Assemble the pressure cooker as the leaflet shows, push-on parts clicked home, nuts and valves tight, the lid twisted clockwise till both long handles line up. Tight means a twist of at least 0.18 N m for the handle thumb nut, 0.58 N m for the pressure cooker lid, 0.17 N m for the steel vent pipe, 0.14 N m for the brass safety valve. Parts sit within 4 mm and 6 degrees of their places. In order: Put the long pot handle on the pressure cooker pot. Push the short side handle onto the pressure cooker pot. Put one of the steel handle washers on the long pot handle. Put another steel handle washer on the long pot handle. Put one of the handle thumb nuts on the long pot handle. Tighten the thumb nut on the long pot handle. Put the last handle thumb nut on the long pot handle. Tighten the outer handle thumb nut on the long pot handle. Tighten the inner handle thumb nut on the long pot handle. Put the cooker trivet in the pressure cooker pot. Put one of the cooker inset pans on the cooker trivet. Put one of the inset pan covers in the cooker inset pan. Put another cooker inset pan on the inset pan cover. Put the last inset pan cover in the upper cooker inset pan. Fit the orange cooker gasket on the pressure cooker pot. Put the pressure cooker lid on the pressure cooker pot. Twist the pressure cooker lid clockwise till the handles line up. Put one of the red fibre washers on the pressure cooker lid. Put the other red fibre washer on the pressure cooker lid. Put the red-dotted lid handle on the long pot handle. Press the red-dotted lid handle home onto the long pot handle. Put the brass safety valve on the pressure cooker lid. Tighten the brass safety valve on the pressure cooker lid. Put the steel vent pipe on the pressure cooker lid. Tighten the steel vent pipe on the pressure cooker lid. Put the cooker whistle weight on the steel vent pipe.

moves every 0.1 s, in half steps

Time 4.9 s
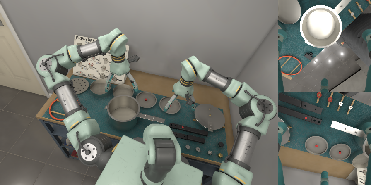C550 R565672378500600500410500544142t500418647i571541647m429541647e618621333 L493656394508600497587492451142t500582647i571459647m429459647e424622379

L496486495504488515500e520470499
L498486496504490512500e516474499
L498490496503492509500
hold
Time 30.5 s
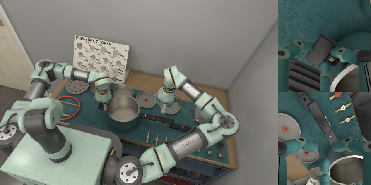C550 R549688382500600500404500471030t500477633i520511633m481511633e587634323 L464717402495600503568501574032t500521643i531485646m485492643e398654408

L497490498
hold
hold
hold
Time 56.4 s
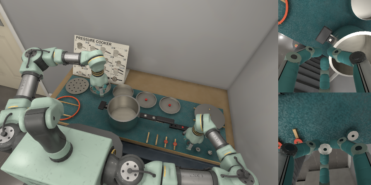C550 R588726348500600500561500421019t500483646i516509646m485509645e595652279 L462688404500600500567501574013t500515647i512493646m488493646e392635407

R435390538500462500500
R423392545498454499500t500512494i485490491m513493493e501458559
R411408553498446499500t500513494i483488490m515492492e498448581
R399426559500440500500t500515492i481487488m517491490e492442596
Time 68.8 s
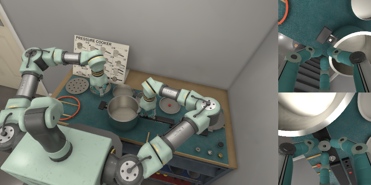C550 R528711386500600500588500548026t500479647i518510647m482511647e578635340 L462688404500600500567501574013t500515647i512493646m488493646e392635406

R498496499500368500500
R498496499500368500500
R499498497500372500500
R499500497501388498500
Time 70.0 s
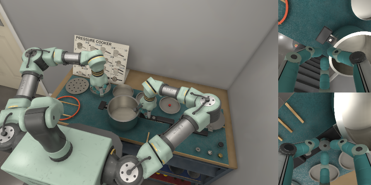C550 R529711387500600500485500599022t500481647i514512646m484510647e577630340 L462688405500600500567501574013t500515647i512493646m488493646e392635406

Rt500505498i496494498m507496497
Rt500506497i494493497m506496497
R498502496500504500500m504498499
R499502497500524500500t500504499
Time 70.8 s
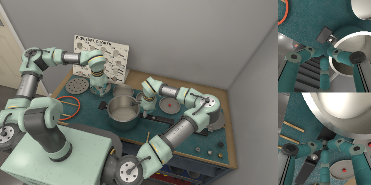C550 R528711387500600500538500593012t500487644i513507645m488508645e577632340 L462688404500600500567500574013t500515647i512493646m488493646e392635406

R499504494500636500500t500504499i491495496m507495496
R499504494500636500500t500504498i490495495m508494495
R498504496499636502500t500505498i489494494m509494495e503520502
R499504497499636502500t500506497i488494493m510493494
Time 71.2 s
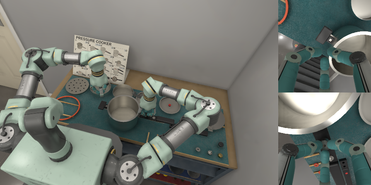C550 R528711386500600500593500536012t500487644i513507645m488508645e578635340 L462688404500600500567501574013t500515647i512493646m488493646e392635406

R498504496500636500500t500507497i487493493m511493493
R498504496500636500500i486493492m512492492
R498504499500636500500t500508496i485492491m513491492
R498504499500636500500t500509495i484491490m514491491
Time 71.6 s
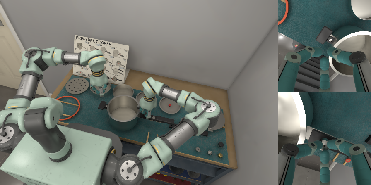C550 R528711386500600500590500456012t500487644i513507645m488508645e579639339 L462688404500600500567500574013t500515647i512493646m488493646e392635406

R498502499500636500500t500510495i483491490m515490490
R498502499500636500500t500511494i482490489m516490489
R500502500500636500500t500512494i481490488m517489489
R500502500500636500500m518489488
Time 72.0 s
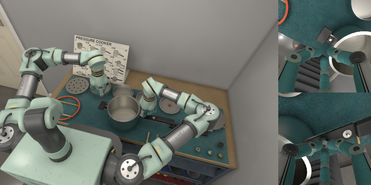C550 R528711386500600500530500404012t500487644i512507645m488508645e580643339 L462688404500600500567500574013t500515647i512493646m488493646e392636406

R500502500500638500500t500513493i480489486m519488487
R500502500500638500500t500514492i479488485m520488486
R502502501500638500500i478487485m521487485
R502502501500636500500t500515491i477487484m522487484
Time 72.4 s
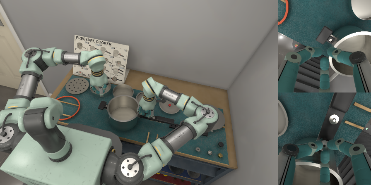C550 R528711386500600500450500414012t500487644i513507645m488508645e580648339 L462688404500600500567500574013t500515647i512493646m488493646e392636406

R502502501500636500500t500516491i476486483m523486483
R501502498500636500500i475486482
R503502499500636500500
R501502498500636500500
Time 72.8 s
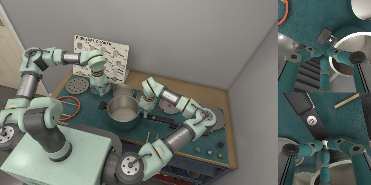C550 R528711386500600500403500477012t500488644i512507645m488508645e580653339 L462688405500600500567500574013t500515647i512493646m488493646e392636407

R502502497500638500500
R502502497500638500500
R502502497500634500500i476486483e496528502
R502502497500614500500
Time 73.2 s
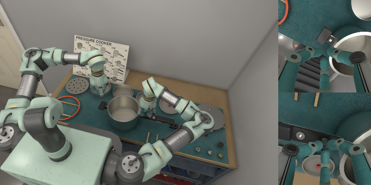C550 R528711387500600500417500555012t500488644i513507645m488508645e580659339 L462688405500600500567500574013t500515647i512493646m488493646e392635407

R501502496500588500500
R501502496498554499500t500515491m522486484
hold
hold
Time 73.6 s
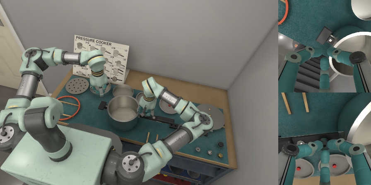C550 R528711387500600500437500578012t500488644i513507645m488508645e579661340 L462688405500600500567500574013t500515647i512493646m488493646e392635407

R501502496500504500500
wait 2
Ri477487484
Rt500510495i483490489m516490490
Rt500500499i495497497m504497497
Rt500493502i504503501m495502501
Rt500491503i506503502m493502502
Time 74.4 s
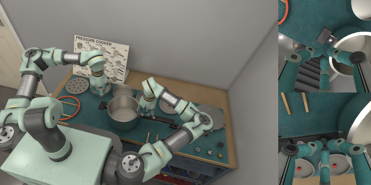C550 R528711387500600501438499578012t500487644i513507645m488508645e580661340 L462688405500600500567500574013t500515647i512493646m488493646e392635407

Rt500490503i507504502m493503502
R501502496500498500500t500491504i506503502
R499498497500478500500t500498501i502502501m499501501
R498494499500452500500t500501500i502501501
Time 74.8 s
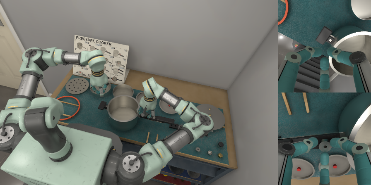C550 R528712386500600500435500576028t500477648i518510647m481511647e580661339 L462688404500600500568501574013t500515647i512493646m488493646e392635406

R498494499501416498500t500503499i501501500m501500500
R498494499501390498500i500500499
R498496496501372498500i499499500
R497496498498368499500i499499500
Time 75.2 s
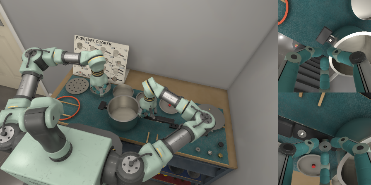C550 R528711386500600500403500526026t500479647i519511647m482511647e580657339 L462688404500600500567501574013t500515647i512493646m488493646e392635406

R498498499498366499500
R498498499500368500500
R498496499500368500500
R498496499500368500500
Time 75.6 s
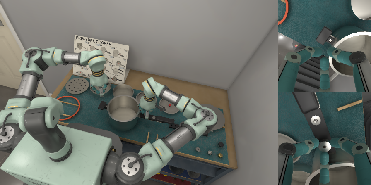C550 R528711386500600500415500447025t500479647i518510647m483509646e580651339 L462688405500600500567501574013t500515647i512493646m488493646e392635406

R497498498501366498500
R495500497501366498500
R497498498501366498500m498503501
R498498499500366500500m499501500
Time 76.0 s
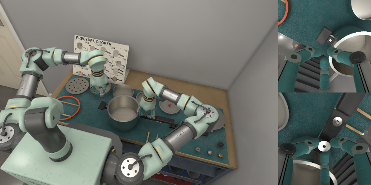C550 R528711386500600500481500402025t500479647i518510647m483510647e580647339 L462688404500600500567501574013t500515647i512493646m488493646e392635406

R498496499500366500500
R499498497500368500500
R499496497501368498500
R498496499501368498500
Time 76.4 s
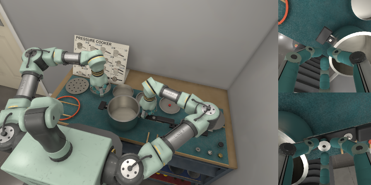C550 R528711386500600500559500419025t500479647i518510647m482511646e580642339 L462688405500600500567501574013t500515647i512493646m488493646e392635407

R497496498500366500500
R498498499500366500500
R499498497500366500500
R498498499501368498500
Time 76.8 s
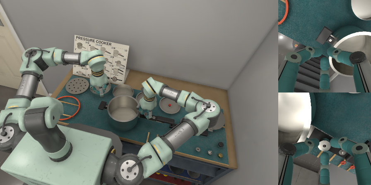C550 R528711386500600500599500489025t500479647i518510647m482511646e579638339 L462688405500600500567501574013t500515647i512493646m488493646e392635407

R497496498500368500500
R498496499500368500500e492476504
R499498497500366500500
R498498499501366498500
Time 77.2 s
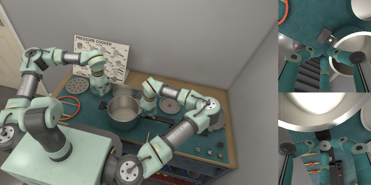C550 R528711386500600500576500565025t500479647i518510647m482511646e578634340 L462688405500600500567501574013t500515647i512493646m488493646e392635406

R497498498501366498500
R498496499500372500500
R498498499500390500500
R498500499500414500500
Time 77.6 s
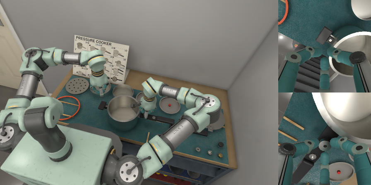C550 R528711386500600500508500600025t500479647i518510647m482511646e577631340 L462688404500600500567501574013t500515647i512493646m488493646e392635407

R497502498500450500500
R498502496498476499500
Ri504499501
Ri505498501
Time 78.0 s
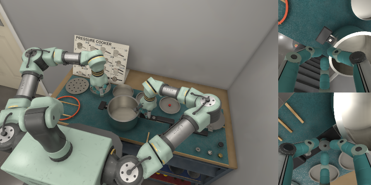C550 R529711387499600500485500599024t500479647i514511646m482511646e577630340 L462688404500600500567501574013t500515647i512493646m488493646e392635407

Ri506498501
Rt500504500i504498501m503498500
Rt500505500i503498501m504497500
hold
Rt500505497i495494497m506496497
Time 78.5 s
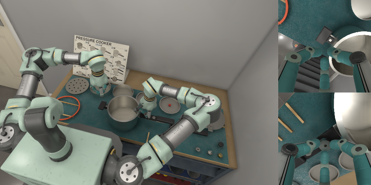C550 R529711387499600500485500599020t500482647i514512646m485509647e577630340 L462688404500600500567501574013t500515647i512493646m488493646e392635407

R497500498499506497500t500507497i493492497m506496497
R497502498501524498500m506497497
R498502496500550500500i495494498
R499504494500586500500t500503499i495495497m505498498
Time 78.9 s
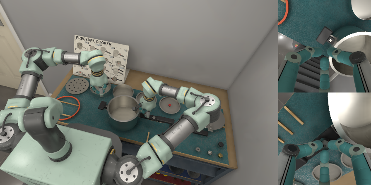C550 R528711387500600501497499600012t500487645i512509646m488507645e577631340 L462688404500600500567500574013t500515647i512493646m488493646e392635407

R498504496497612501500t500504498i493495496m506497497
R498504496498630499500i492494495m507496496
R498504496499634502500t500505498i491493495m508495496
R498504496500636500500t500506497i490493494m509495495e503520502
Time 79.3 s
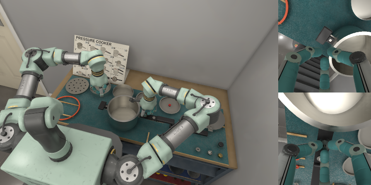C550 R528711387500600500564500577012t500487645i512508645m488507645e578634340 L462688404500600500567501574013t500515647i512493646m488493646e392635407

R498504496500636500500t500507497i489492494m510494495
R498504496500636500500t500508496i488492493m511493494
R498502496500636500500i487491492m512493493
R498502499500636500500t500509495i486491491m513492492
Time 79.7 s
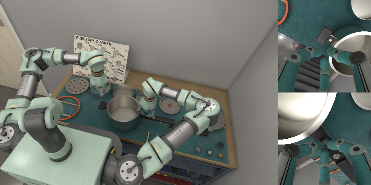C550 R528711386500600500600500506012t500487645i512508646m488507645e578637340 L462688404500600500567500574013t500515647i512493646m488493646e392635406

R498502499500636500500
R498502499500638500500i486491492
R498502499502638501500
R498502499502636501500t500510495i485491491
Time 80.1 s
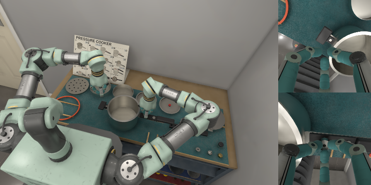C550 R528711386500600500572500431012t500487645i512508646m488507645e579641340 L462688404500600500567500574013t500515647i512493646m488493646e392635406

R498502499500636500500
R500502500500636500500
R500502500500636500500
R500502500500636500500
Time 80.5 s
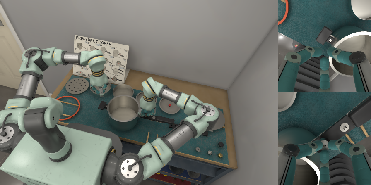C550 R528711386500600500499500400012t500487645i512508645m488507645e580646339 L462688404500600500567500574013t500515647i512493646m488493646e392635406

R500502500500636500500e502526501
R501502498500638500500
R501502498500638500500
R501502498500638500500t500509496i486491492
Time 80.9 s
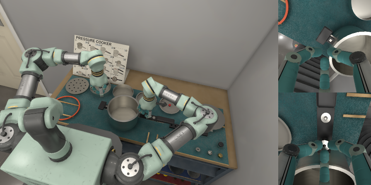C550 R528711386500600500426500433012t500487645i512508645m488507645e580650339 L462688404500600500567500574013t500515647i512493646m488493646e392636406

R501502498500636500500
R501502498500636500500
R501502498500636500500i487491492m512493493
R501502498500636500500t500507496i488492493m511494494
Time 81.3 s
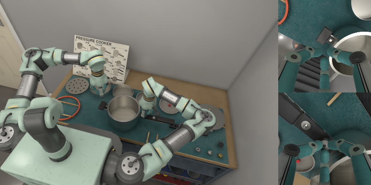C550 R528711387500600500400500508011t500487645i512508646m488507645e580656339 L462688405500600500567500574013t500515647i512493646m488493646e392635407

R499502497500634500500t500507497i489492494m510494495
R501502496500614500500t500506497i490493494m509495495
R501502496500590500500
R501502496500554500500t500505498i491494495m508496496
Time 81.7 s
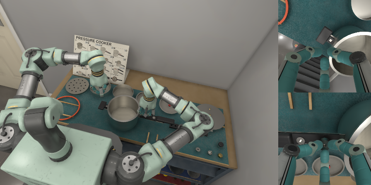C550 R528711387500600500429500571011t500487645i512508646m488507645e580661340 L462688405500600500567500574013t500515647i512493646m488493646e392635406

Ri492494495m507496496
Rt500504498i492494496m506496496
Ri493495496
Rt500503498m505496497
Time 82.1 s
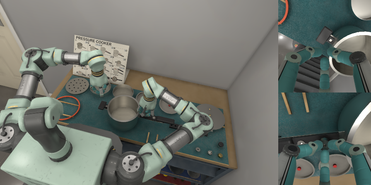C550 R528711387500600501437500578012t500487645i512508646m488507645e580661339 L462688404500600500567500574013t500515647i512493646m488493646e392635406

Rm505497497
Rt500501499i496497497m503498498
Rt500496501i501500500m498501500
Rt500493502i505502501m494503502
Rt500492502i506502501
Rt500491503i506502502m495503502
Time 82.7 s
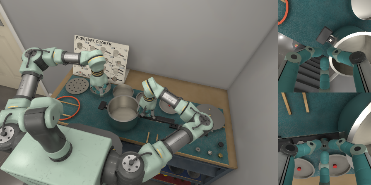C550 R528711386500600500437500578020t500482646i515509646m484509646e580662339 L462688404500600500567500574013t500515647i512493646m488493646e392635406

R499500497500498500500t500496501i505502501m498501500
R498496499500478500500t500499500
R498494499500452500500t500501500
R498494499500414500500i502501501
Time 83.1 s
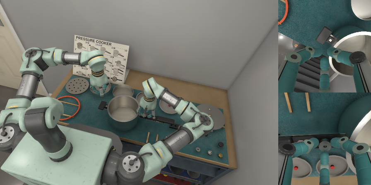C550 R528712386500600500429500570027t500479647i519511647m482510646e580661339 L462688404500600500567501574013t500515647i512493646m488493646e392635406

R498496499501384498500t500501500i499500500
R498496499501366498500i498499500
R497496498501360498500
R497496498500360500500
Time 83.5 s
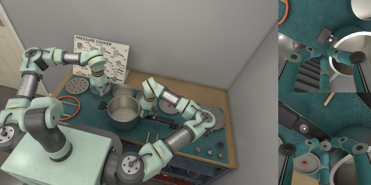C550 R528711386500600500400500502025t500479647i518511647m482510646e580655339 L462688404500600500567501574013t500515647i512493646m488493646e392635406

R497496498500360500500
R498498499500360500500
R498498499501358498500
R498500496499358497500m499503501
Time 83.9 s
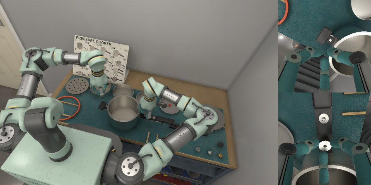C550 R528711387499600500434500425023t500479647i518510647m484507645e580650339 L462688404500600500567501574013t500515647i512493646m488493646e392635406

R497500498499358497500
R497498498501360498500m498503502e495468504
R498496499500360500500m499501501
R499496497500360500500m500499500
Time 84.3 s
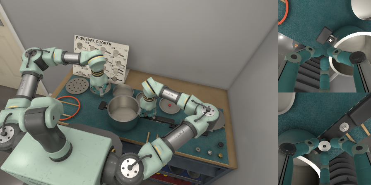C550 R528711386500600500515500401026t500479647i518510647m482511647e580644339 L462688405500600500567501574013t500515647i512493646m488493646e392635406

R499496497500360500500m500499499
R498498499500360500500
R498498499500358500500
R498498499501358498500
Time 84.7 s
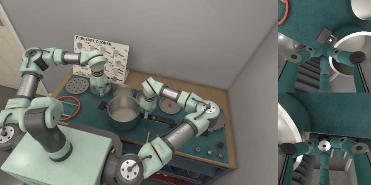C550 R528712386500600500585500447025t500479647i518510647m482510646e579640340 L462688404500600500567501574013t500515647i512493646m488493646e392635407

R498496499501364498500
R497498498500384500500
R497500498500412500500
R498500499500448500500
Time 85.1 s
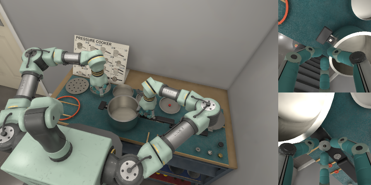C550 R528712386500600500598500518025t500479647i518510647m482510646e578637340 L462688404500600500567501574013t500515647i512493646m488493646e392635406

hold
hold
hold
Rt500505500i496498500m503498500
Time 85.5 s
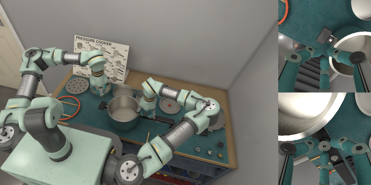C550 R528712386500600500596500528025t500480647i518510647m482510646e578636340 L462688404500600500567501574013t500515647i512493646m488493646e392635406

Rm504498500
Rt500502500i496498500m504498500
Rt500505498i494497497m505498498
R499498497500504500500t500506497i493495496m506497497
R499500497500524500500t500508497i492495496m507496497
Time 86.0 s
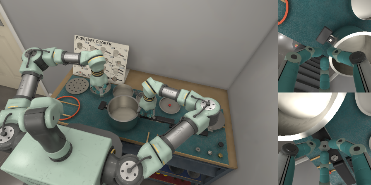C550 R528712386500600500596500528017t500483647i514508646m486508646e578636340 L462688404500600500567500574013t500515647i512493646m488493646e392635406

R499500497500550500500
R498502499500584500500i494497498m505497498
R498502499500610500500t500504499i493497497m506496497
R498502499500628500500t500505498i492496496m507496496
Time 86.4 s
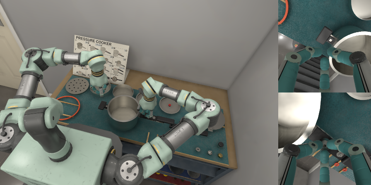C550 R528711386500600500599500485011t500487645i512507646m487507645e579638340 L462688404500600500567500574013t500515647i512493646m488493646e392635406

R499502497500634500500t500505497i491495495m508495495
R499502497500634500500e501520503
R499502497500634500500t500503498i493497497m506497497
R498502499500634500500
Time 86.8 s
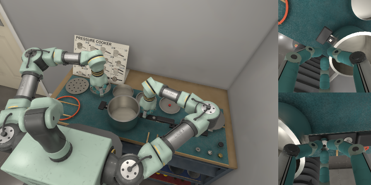C550 R528711386500600500557500418012t500487645i512506645m487507645e579642339 L462688404500600500567501574013t500515647i512493646m488493646e392636406

R498502499500634500500t500506498i491495496m508496496
R498502499500634500500t500506497i490495495m509495495
R498502499500634500500
R498502499500634500500t500505498i492495496m508496496
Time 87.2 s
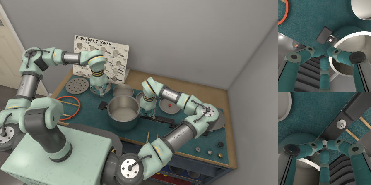C550 R528711386500600500480500402011t500487645i512507646m487507645e580646340 L462688404500600500567500574013t500515647i512493646m488493646e392636406

R498502499502634501500t500504498i492496496m507496496
R499502497502636501500i493496496
R499502497502632501500m506496497
R500502500500612500500i494497497m506497497
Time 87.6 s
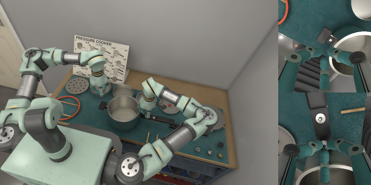C550 R528711386500600501415500448011t500487645i512506645m487507645e580651339 L462688404500600500567500574013t500515647i512493646m488493646e392636406

R498502499500586500500i493497497
R498502499500552500500i492496496m507495496
R498502499500526500500t500505498
hold
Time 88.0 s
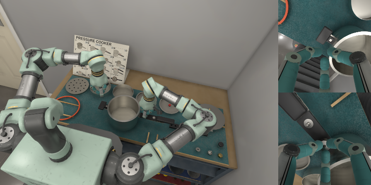C550 R528711386500600500401500485012t500488645i514505646m489509645e580654339 L462688404500600500567500574013t500515647i512493646m488493646e392636406

Ri490498496
Rt500504498
Ri491498496m505494497
Rt500499499i496501498m501497498
Rt500489501i505506500m492502500
Rt500483502i512510501m486505501
